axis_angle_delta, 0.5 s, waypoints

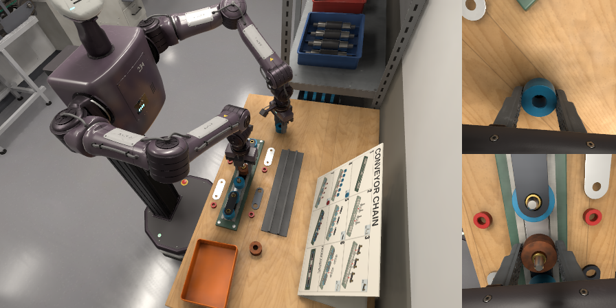R 450 -1 39, 0 0 -100, 100 1 0, 41. L 539 254 17, 0 0 -100, -71 70 0, 40. Base. Camera 692 -545 944, -28 53 -80, 94 31 -12

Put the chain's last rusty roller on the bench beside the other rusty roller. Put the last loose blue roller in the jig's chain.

right position: 0.0 0.0 3.9; rotation: 0.60 0.42 -0.68 0.6; gripper: 3.2
left position: 0.0 0.0 2.3; rotation: 0.54 -0.84 0.00 0.4; gripper: 0.1
base: 0.0 0.0 0.0
